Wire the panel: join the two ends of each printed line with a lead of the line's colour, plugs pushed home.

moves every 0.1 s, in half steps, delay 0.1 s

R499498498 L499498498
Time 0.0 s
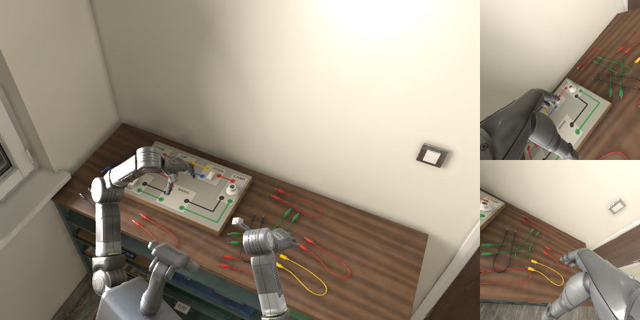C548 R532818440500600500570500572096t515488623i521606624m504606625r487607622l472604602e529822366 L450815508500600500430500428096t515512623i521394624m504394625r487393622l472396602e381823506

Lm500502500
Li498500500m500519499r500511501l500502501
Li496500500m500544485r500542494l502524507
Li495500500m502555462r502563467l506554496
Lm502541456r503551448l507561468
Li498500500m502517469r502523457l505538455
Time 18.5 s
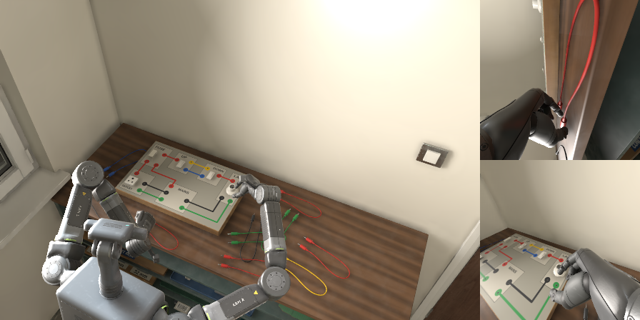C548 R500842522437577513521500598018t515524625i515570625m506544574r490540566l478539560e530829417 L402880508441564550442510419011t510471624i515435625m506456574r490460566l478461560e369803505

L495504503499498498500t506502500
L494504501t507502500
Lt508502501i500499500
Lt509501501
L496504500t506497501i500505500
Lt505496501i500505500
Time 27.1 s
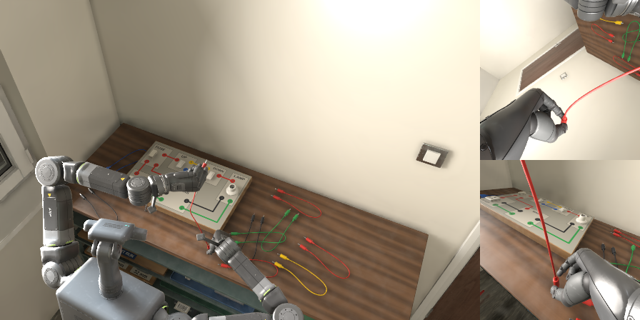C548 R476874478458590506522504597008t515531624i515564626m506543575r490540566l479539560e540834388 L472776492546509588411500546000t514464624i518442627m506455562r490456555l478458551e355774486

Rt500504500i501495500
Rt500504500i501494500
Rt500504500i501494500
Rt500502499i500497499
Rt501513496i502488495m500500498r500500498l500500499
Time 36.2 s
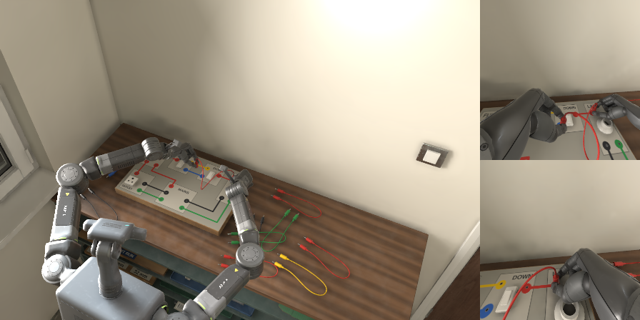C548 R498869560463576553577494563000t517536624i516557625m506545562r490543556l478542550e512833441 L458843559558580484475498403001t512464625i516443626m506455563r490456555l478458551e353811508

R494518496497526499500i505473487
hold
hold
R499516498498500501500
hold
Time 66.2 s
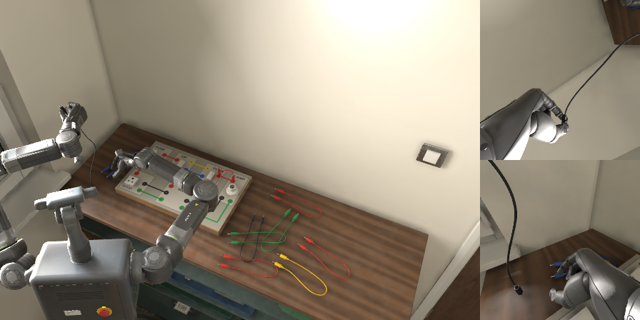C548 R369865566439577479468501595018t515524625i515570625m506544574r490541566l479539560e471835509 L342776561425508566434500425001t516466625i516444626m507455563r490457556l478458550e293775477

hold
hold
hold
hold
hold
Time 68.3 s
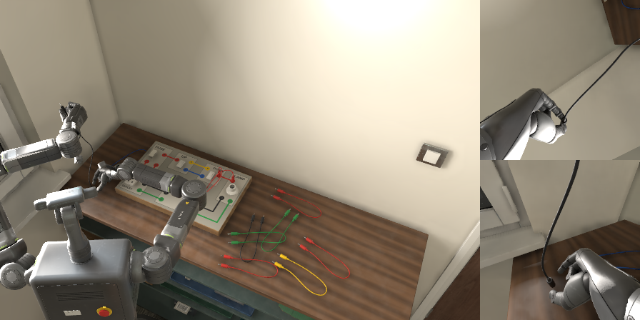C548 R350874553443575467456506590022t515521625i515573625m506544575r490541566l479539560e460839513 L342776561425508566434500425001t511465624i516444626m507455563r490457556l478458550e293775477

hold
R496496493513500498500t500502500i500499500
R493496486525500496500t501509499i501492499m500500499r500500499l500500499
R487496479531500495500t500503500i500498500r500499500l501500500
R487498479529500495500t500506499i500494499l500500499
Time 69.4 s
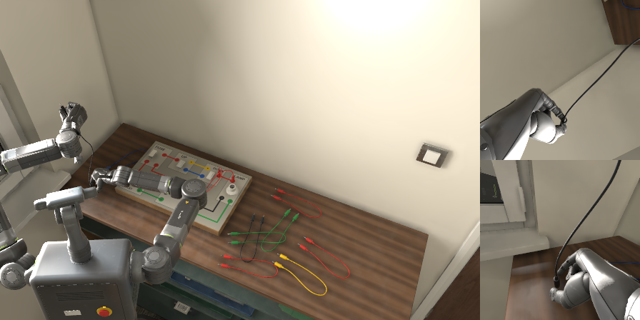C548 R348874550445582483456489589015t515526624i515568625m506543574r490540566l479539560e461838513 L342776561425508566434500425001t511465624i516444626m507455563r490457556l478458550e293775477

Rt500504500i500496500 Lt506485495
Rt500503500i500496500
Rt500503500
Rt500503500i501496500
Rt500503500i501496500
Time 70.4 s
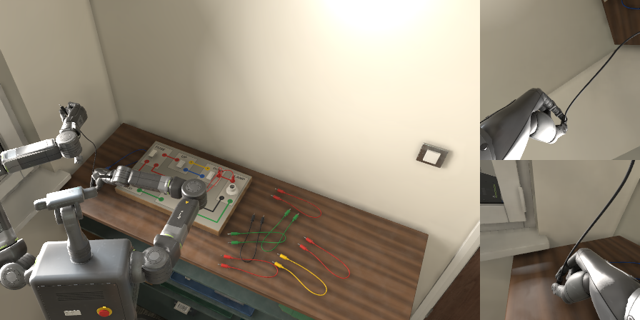C548 R348874550445582483456489589001t515535625i516558626m506544575r490540566l479539559e461838513 L342776561425508566434500425001t513465624i516443626m507455563r490457556l478458550e293775477

Rt501513495i502487494m500500497r500500497l501500497 Lt503485495
Rt502516494i503486494m500500497
Rt501508498i501493498m500500497r500500497
Rt501509497i501492497m500500497r500500497l501500497
Rt500498502i499503502m500500503r500500503l500500503
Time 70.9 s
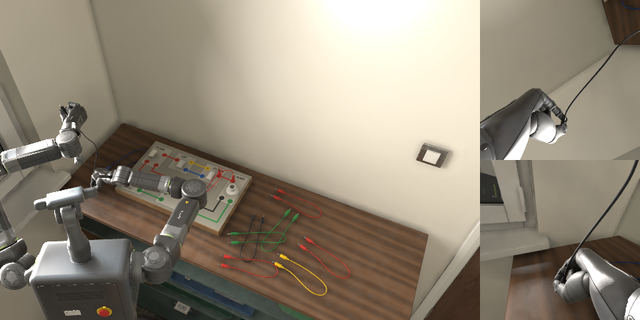C548 R348874550445582483456489589000t515541622i517551623m506544571r490540563l479539556e461838513 L342776561425508566434500425001t513465624i516443626m507455563r490457556l478458550e293775477

Rt500499502i500501502
Rt500500502
Rt500494500i499507500 Lt503487496i502513495
Rt500488500i498513500 Lt502489497i501512496
Rt500485500i498516500 Li501511496
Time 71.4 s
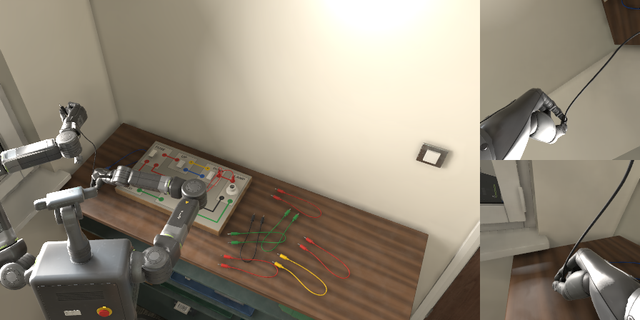C548 R348874550445582483456489589000t515537624i516556625m506544574r490540566l479539559e461838513 L342776561425508566434500425001t513465624i516443626m507455563r490457556l478458550e293775477

Ri499511500 Lt502490497i502510496l501500501
Li502510497
Li501509497
Lt502491497i501509497m500500501r500500501
Lt502491498
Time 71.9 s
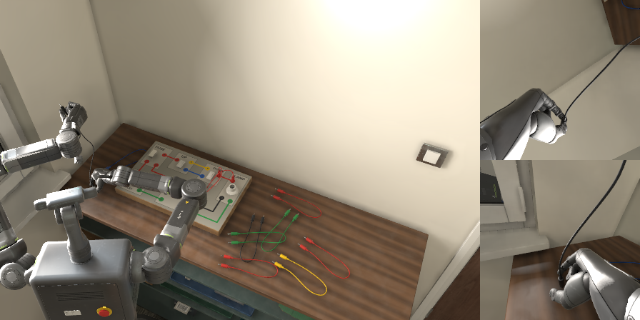C548 R348874550445582483456489589018t515524625i515569625m506544574r490540566l479539559e461838513 L342776561425508566434500425001t513465624i516443626m507455563r490457556l478458551e293775477

R504496500t500497500i500503500 Lr500501501l500501501
R521490507e515488495 Lm500500501
R538484517i500503500e527484491
R547482521e532484488
R543486519
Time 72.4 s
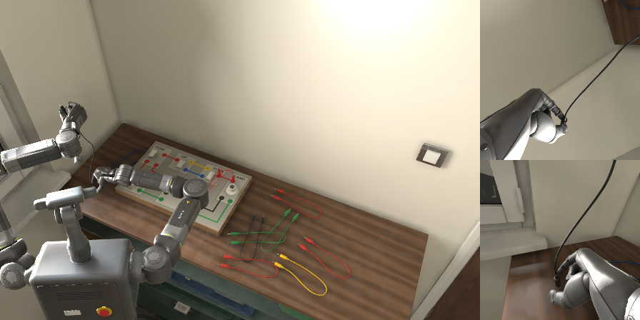C548 R352873552445582483456489589022t515521625i515573625m506544574r490540566l479539559e465835512 L342776561425508566434500425001t512466625i516443626m507455564r490458557l478459552e293775477

R526490512
R511494504
hold
hold
hold
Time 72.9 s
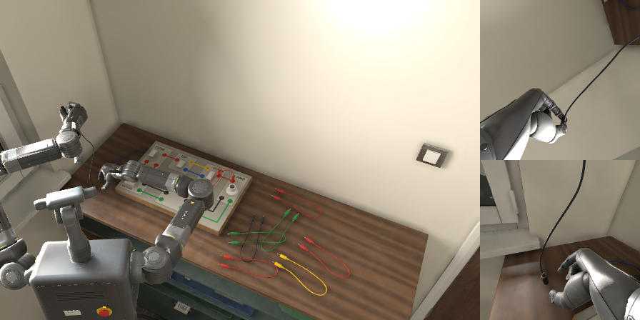C548 R357871555445582483456489589023t515521625i515573625m506544574r490540566l479539559e467835511 L342776561425508566434500425001t513466625i516443626m507455564r490458557l478459552e293775477

hold
hold
L503496496
hold
hold
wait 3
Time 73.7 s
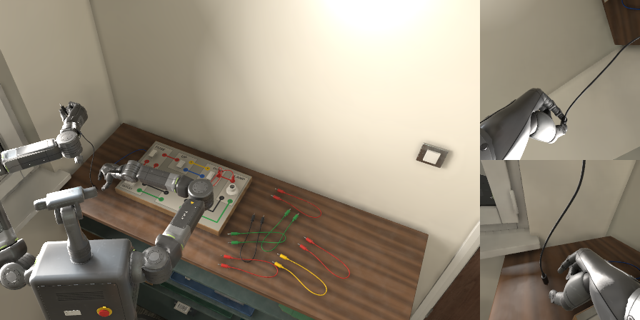C548 R357871555445582483456489589023t515521625i515573625m506544574r490540566l479539559e467835511 L342776561425508566434500425001t513466625i516443626m507455564r490458557l478459552e293774477

R490502498499500489500 Lt501491497m500500501r500500501l501500501
R480508496497500481500
R469510491497500481500 L498498496
R466508486498500487500
R475504486
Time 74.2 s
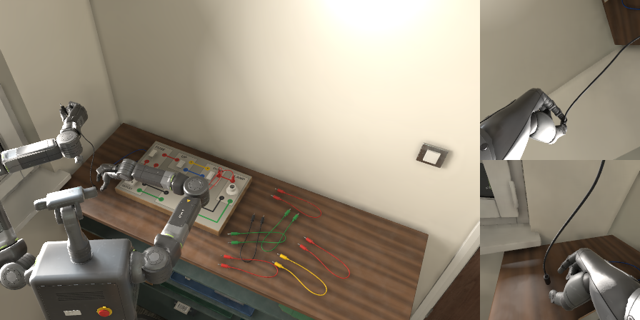C548 R353873554453586482455494589023t515521625i515573625m506544574r490540566l479539559e460832513 L342776561425508566434500425001t512466624i516443626m507455565r490458558l479459553e293774477

hold
hold
hold
hold
R491500496502500499500t500502500i500498500
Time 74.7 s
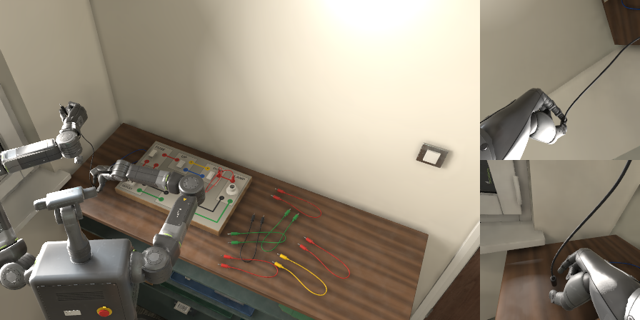C548 R351874553455587482455495589023t515521625i515573625m506544574r490540566l479539559e459832514 L342776561425508566434500425001t512466624i516443626m507455565r490458558l479459553e293774477

R485502492t501508499i501494499m500500499r500500499l500500499
R487502491501500497500t500503500i500498500m499500500r499500500l500500501
Rt500505500i500496500m500500501l500500501
Rt500503500m500500501
Rt500504500i500496500
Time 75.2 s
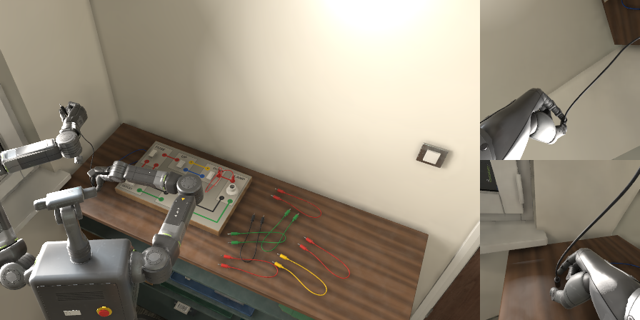C548 R349874552456588482455495589015t515526624i515569625m506544574r490540566l479539560e457832514 L342776561425508566434500425001t512466624i516443626m507455565r490458558l479459553e293774477

Rt500504500i500496500
R500496500t500504500i500496500l500500499
Rt500504500i500496500
Rt500504500i500496500
Rt500504500i500496500
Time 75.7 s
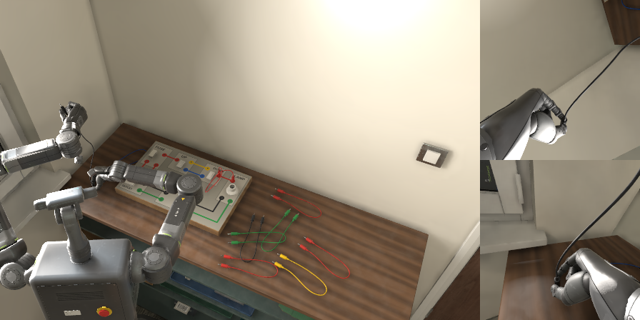C548 R349874552456588482455495589006t515532624i516563625m506544574r490540566l478539559e457832514 L342776561425508566434500425001t512466624i516443626m507455565r490458558l479459553e293774477

Rt500504500i500495500
Rt499504500i500495500
Rt500505498i501495498
Rt501515494i502485494m500500497r500500497l501500498
Rt503525489i504477489
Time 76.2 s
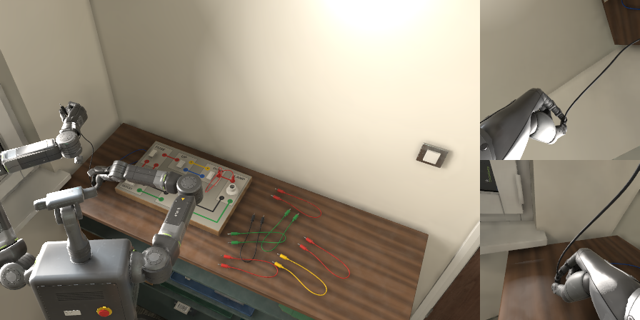C548 R349874552456588482455495589001t515535624i516559625m506544574r490540566l478539559e457832514 L342776561425508566434500425001t512466624i516443626m507455565r490458558l479459553e293774477

Rt504527488i505475488m500500497l501501497
R501498497m500500497r500500497
Rt505521491i501478490m500500497l501500498 L501498497
Rt505514496i502486495m500500497r500500497l500500498
Rt504510497i501490497m500500497r500500497l500500498
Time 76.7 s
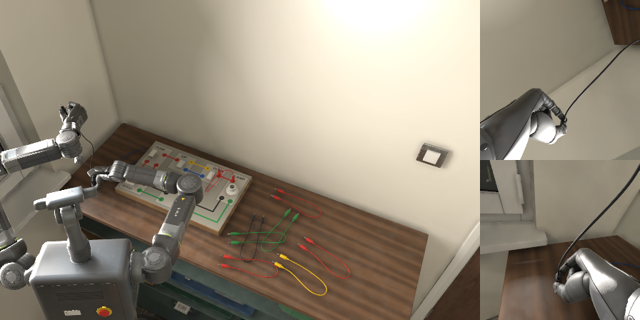C548 R349874552456588482455495589000t514537624i516558625m506544569r490540562l479540555e457832514 L342776561425508566434500425001t512466624i516443626m507455565r490458558l479459553e293774477

Ri502490497m500500497l500500498
Rm500500497r500501497l500501498
Ri502489496m500500497l500501498
L501500497
R504486498t501509497i501491497m500501498r500501498l500501498 L494520496496500496500
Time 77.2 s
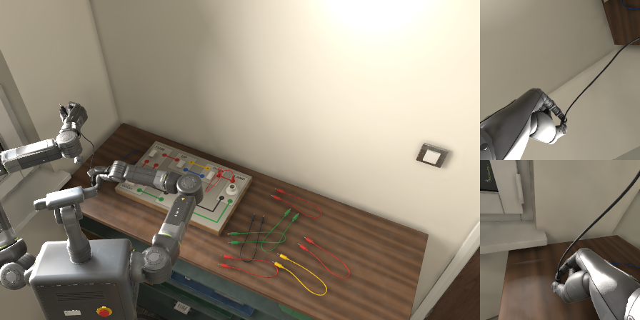C548 R349874552456588482455495589000t516537624i516559625m506544565r490541558l478541552e457832514 L342776561425508566434500425001t512466624i516443626m507455565r490458558l479459553e293774477

R508470498t501508498i501493498m500501498 L487546497493498490500
R513452498t501507498r500501499e512472496 L485560496484498481500
R517442498t501507498i501494498r500502500e515468495 L490556498479496472500
R524434499498498501500i500494498l501500501e519468493 L495546498475496468500
R529426499t501506498m500500501e526472489 L502544499474496466500
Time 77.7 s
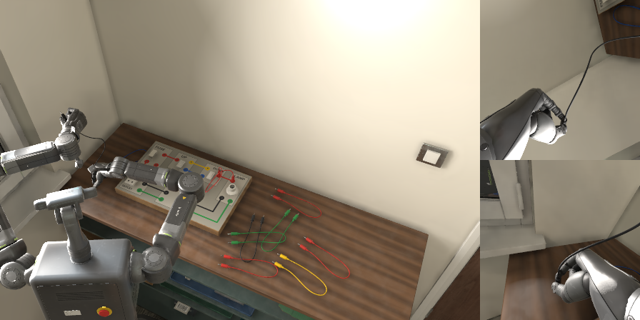C548 R351866552456588482455495589001t516536624i516559625m507545563r490543556l478542551e460826513 L340788561426525563435501424001t512466624i516443626m507455565r490458558l479459553e289779479

R538422499497498504500i500495498r500500501e527468487 L507544501472496467500
R541422497e530472485 L512544501473496464500
R547422496497498504500m500500501e536474482 L517542503473496464500
R549428495l500500501 L521540503476496465500
R556430496496498502500t501505499 L525538505476496465500
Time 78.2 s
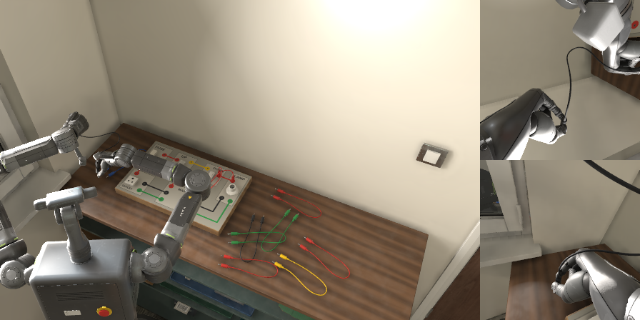C548 R361848552454586480454496588001t516536624i516559625m507545564r490543557l478542552e468820509 L342800561436558551438501421001t512466624i516443626m507455565r490458558l479459553e289783484

R560434495m500499501r500499500 L529536504476498465500
R564440495496498502500 L531534504475498463500
R566444494 L533530504476498465500
R571450494497498504500 L536528504476496465500
R574454492 L536528504476496465500
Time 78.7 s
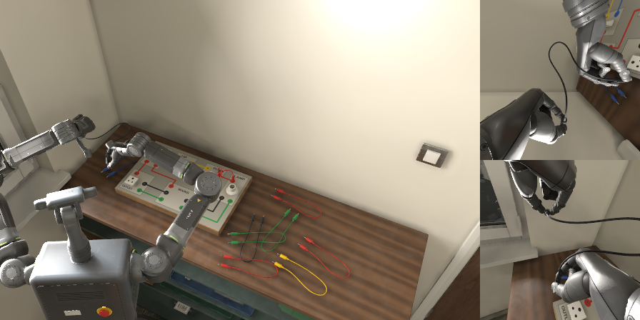C548 R376834551453585478453497588001t516536624i516559625m507544565r490542557l478542552e478818503 L350809562456582535440502420001t512466624i516443626m507455565r490458558l479459553e291789489

R580462491496498502500e550500466 L538526505475496463500
R583468492496498502500 L538526505477498462500
R583478492 L538524505478498464500
R585486491496498502500t500506498i501495499r500500501l501499500 L538526505478498464500
R584496489 L538524505478496464500
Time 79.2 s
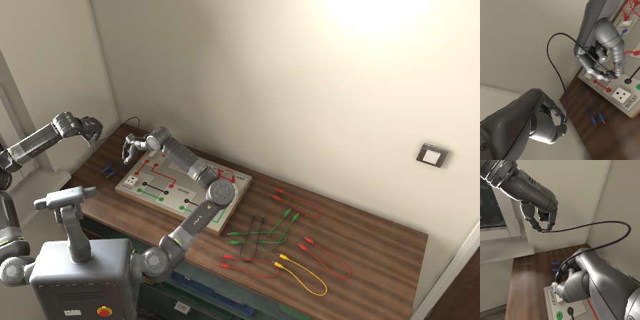C548 R395826549451584476452497588001t516536624i516559625m507544565r490542557l478542552e489819495 L360817563481597516443502418001t512466624i516443626m507455565r490458558l479459553e294796495

R585504491497498504500 L538524505477496462500
R582516490e546522457 L538526505477498462500e508534521
R580526489497498504500e543522456 L538526505478498462500
R572540488 L538526505478498462500
R566550489496498502500 L538528504478496462500
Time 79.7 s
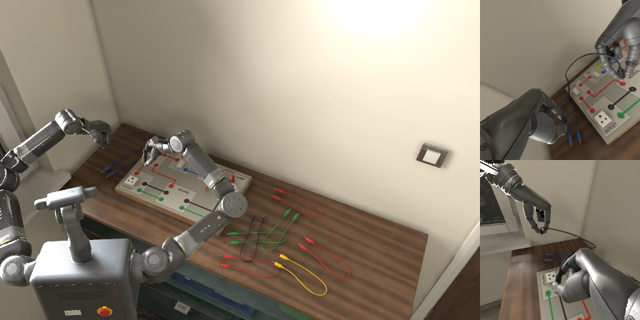C548 R415830546449582473451498587000t516536624i516560625m507544565r490542558l479541552e500825484 L372823564511599496446503416001t512466624i516443626m507455565r490458558l479459553e295804500

R554560491 L536530504479498463500
R545568491496498502500 L534532505479498463500
R530572492 L534532505480498461500
R521574494498498501500 L533536504480496461500
R511568495 L535540503482496464500
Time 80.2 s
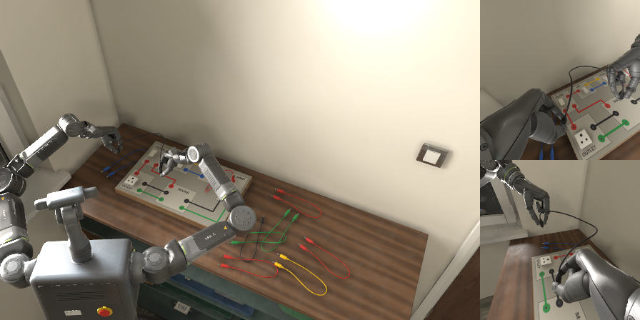C548 R426846545448581471450499586000t516537624i516560625m507544565r490542558l479541552e506832476 L382831565541589480449504414001t512466624i516443626m507455565r490458558l479459553e295817504

R502562495 L535546503482498469500
R498554496 L535552503489500479500
R494548496 L530558501e508536507
R495532498e501504497 L521542498e507518505
hold
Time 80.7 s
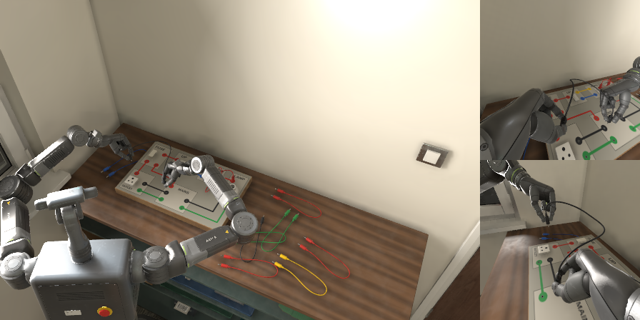C548 R427860544449581471449499586000t516537624i516560625m507544565r490542558l479541552e507836474 L391843566556578472450504413001t512466624i516443626m507455565r490458558l479459553e296828506

hold
R498496496
hold
L497498499
hold
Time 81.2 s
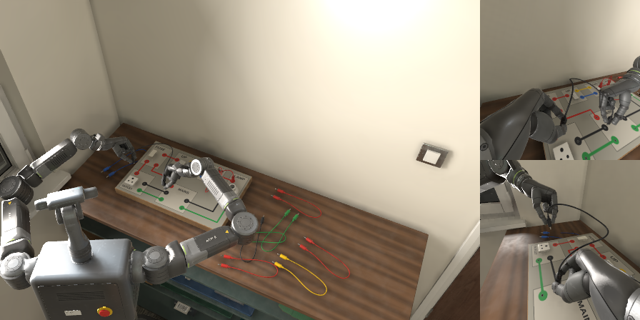C548 R427861544449581471449499586000t516537624i516560625m507544565r490542558l479541552e507836474 L391844566556578472450505413001t512466624i516443626m507455565r490458558l479459553e296828506

R496498497 L497498499
L496498500
hold
L496498497
hold
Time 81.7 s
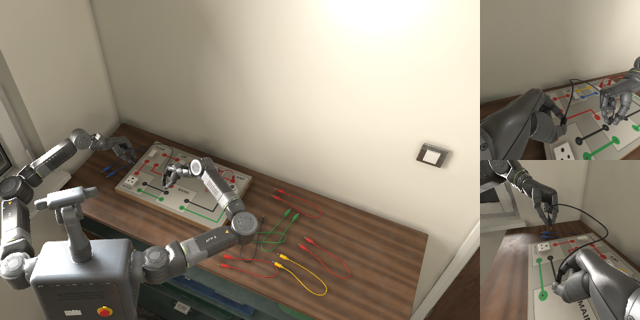C548 R427861544449581471449499586000t516537624i516560625m507544565r490542558l479541552e507836474 L391844566556578472450505413001t512466624i516443626m507455565r490458558l479459553e296828506

hold
R498504496t500507498i501492498
R498512496502500499500t500511496i501488496r500501499l500501500
R498516496i502487496m500501499l500501499
R498514496504500498500t501512496r499501498
R499510498m500501498
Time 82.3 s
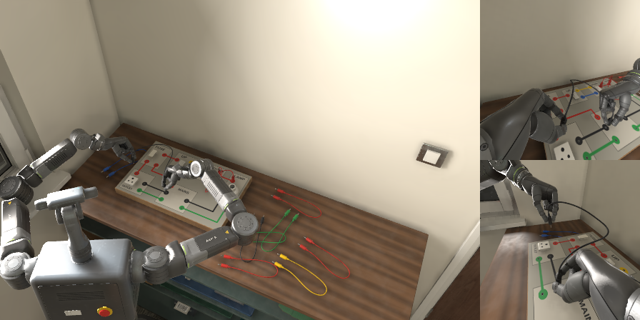C548 R427863544449581471449499586000t515537624i516559625m507545564r490543557l478542552e507836473 L391844566556578472450505413001t512466624i516443626m507455565r490458558l479459553e296828506

R499508498l500500499
R499508498
R496508497
hold
hold
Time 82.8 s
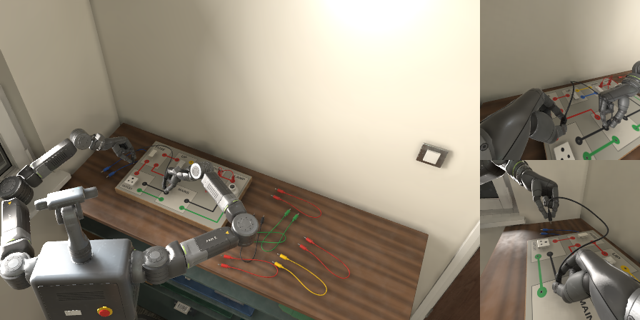C548 R426866544449582472449498586000t515537624i516559625m507545563r489543556l478542551e508837473 L391844566556578472450505413001t512466624i516443626m507455565r490458558l479459553e296828506

R499498498
hold
hold
R498502496500516500500
R500504496500526500500
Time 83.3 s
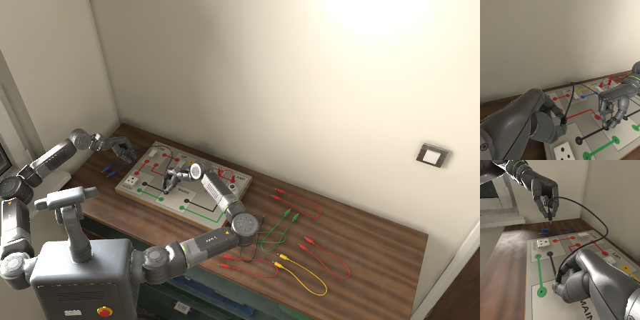C548 R427866544449582472450498586000t515537624i516559625m507545563r489543556l478542551e508837472 L391844566556578472450505413001t512466624i516443626m507455565r490458558l479459553e296828506

R500506496500510500500t501513496i502486495
R499506498500482500500t501516494i502484493
R498508501499464498500t501519493i503481492
R499508503499458498500t502521491i504479491
R498506501500458500500t502524490i504477490
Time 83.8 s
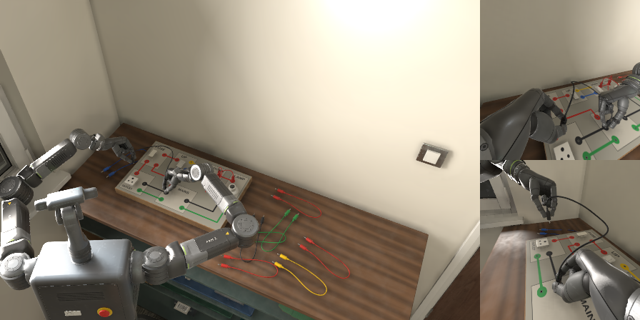C548 R427867544451582470446498584000t516537624i517558625m507545563r489543556l478542551e506838475 L391844566556578472450505413001t512466624i516443626m507455565r490458558l479459553e296828506

R496506500500462500500t502526488i502474487e475504539
R495504498500474500500
hold
hold
hold
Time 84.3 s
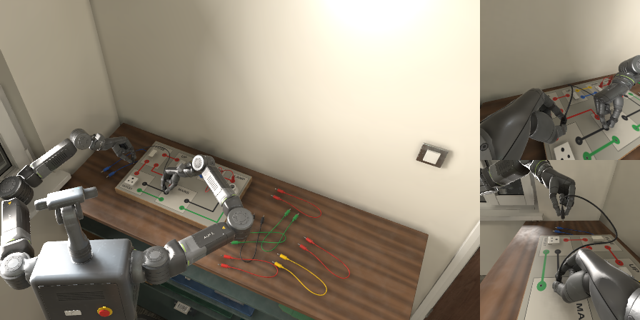C548 R427867544458581460429498570000t516538623i518558625m507545563r489543556l478542551e503839480 L391844566556578472450505413001t512466624i516443626m507455565r490458558l479459553e296828506

R499500498
R497498499t503525489i503474488
Rt502518493i502481492m500499503r500499502l500499501
Rt500504499i499494498m500498507r501497504l501499503
Rt500494501i499504500m500499507r500498508l501498507 Li502508498
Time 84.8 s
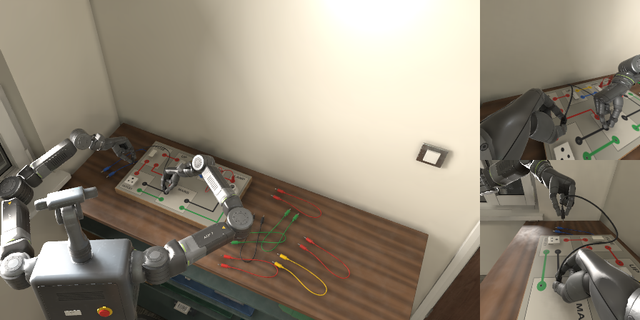C548 R427867544458581460429498570000t515538624i518558625m507544564r490542557l478541551e503838481 L391844566556578472450505413001t512466624i516443626m507455565r490458558l479459553e296828506

Rt499492501i498505501m500500505r500499507l501499505
Rt500493500i499505500m500500503
Rt500496500r500500502l500500502
Rt500499500i499500500m499500502
Rm499500502r500500501l500500502
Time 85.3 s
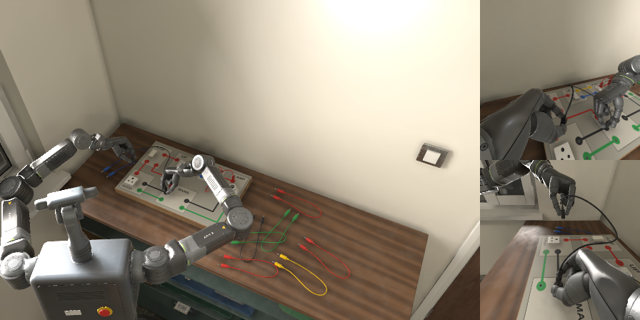C548 R427868544458581460429498570009t515530624i515564626m506543572r490540565l478539559e503839481 L391844566556578472450505413001t512465624i517443627m507455565r490458558l479459553e296828506

Rt500501500i500499500m500500502
R499494498m500500502
R498484501
R499472503
R499474503
hold
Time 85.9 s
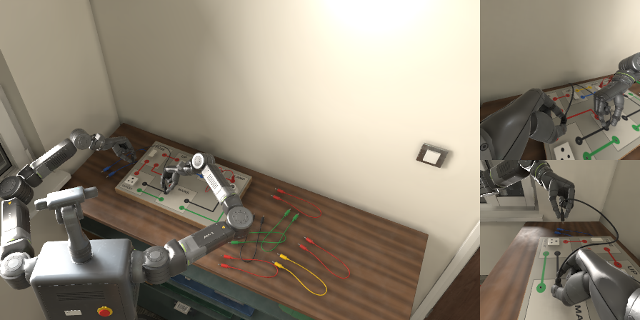C548 R427864545458581460429498570008t515530624i515563625m506543574r490540566l478540559e503838481 L391844566556578472450505413001t512465624i517443627m507455565r490458558l479459553e296828506

R497496499
hold
Lt503491498
hold
hold
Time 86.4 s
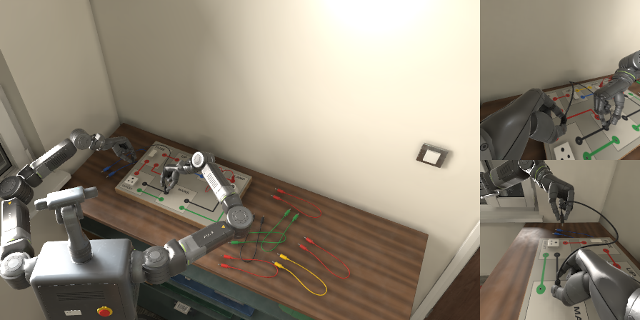C548 R427864545458581460429498570008t515530624i515563625m506543574r490540566l478540559e502838481 L391844566556578472450505413001t512465624i517443627m507455565r490458558l479459553e296828506

R499498498
R500498500t500502500i500497500
Rt500505500i500495500
hold
Rt500504500i501495500
Rt501505499i501495499
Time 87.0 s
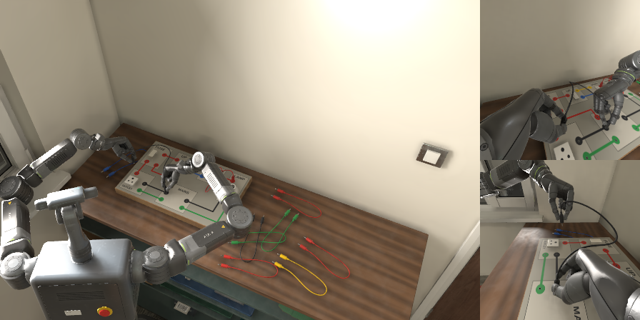C548 R427864545458581460429498570003t515534625i516559626m506543574r490540566l478540559e502838482 L391844566556578472450505413001t512465624i517443627m507455565r490458558l479459553e296828506

Rt502516495i503484494m500500497r500500498l501500498
Rt503526489i505474488r500500497
R498502496t503526489m500500497l501500497
R498504496500498500500t502522492i504479491m500500497r500500497
R496510497500488500500t502518494i504482493m500500497r500500497l500500498
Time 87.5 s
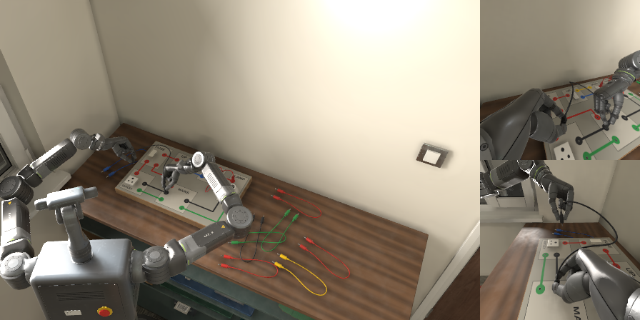C548 R427864545458581460429498570000t515536624i516557625m506544571r490540563l479540557e502838481 L391844566556578472450505413001t512465624i517443627m507455565r490458558l479459553e296828506

R496514497499482498500t502520493i504480492m500500497l500500498
R498518496499494498500t502521492i504479491m500500497r500500497l500500498 Lt504492498i500509497
R500518496499516498500m500500497l500501498
R502520495500530500500t501518493i497481492m500500497r500501497l500501498
R504526496499530498500t503518493i503482493m500500497l500501498
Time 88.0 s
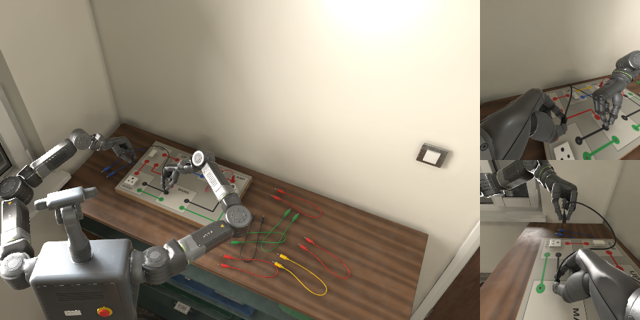C548 R426864545457581460429497570000t514536624i516556625m506544566r490540559l479540554e503838481 L391844566556578472450505413001t514465625i516443626m507455565r490458558l479459553e296828506

R503526496498508496500i502483493r500501498l500501498
R498524496498486496500t501517494m500501498r500501498 Lt501491497
R498526496498480496500
hold
R499522494498496496500t500520493r500502499
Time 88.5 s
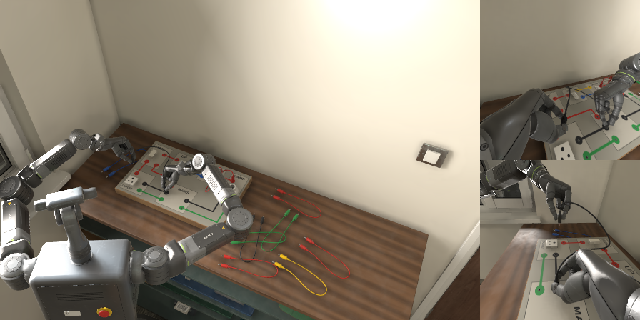C548 R427866545457581461429497571001t518535624i517556625m506545563r490542556l478541551e502839481 L391844566556578472450505413001t514465624i516443626m507455565r490458558l479459553e296828506

L498494496500500500500
Lt500491498
hold
R499504498 L499498498
R499502498
